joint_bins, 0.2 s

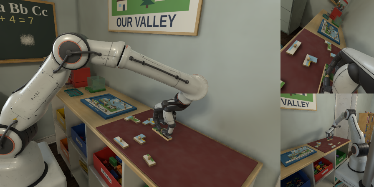R joints 34 31 79 3 102 -149, 585 -210 57, 0 0 -100, 24 97 0, 0, tips 24 49 154, 26 79 156, 9 63 95, -14 59 84, -30 58 76. Torso joints 355. Base. Camera 50 -639 479, 63 70 -33, 75 -65 5

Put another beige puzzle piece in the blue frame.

121 105 162 157 85 173 0 128 128 128 129 127 128 128 128 128 128 128 128 128 128 128 128 128 128 128
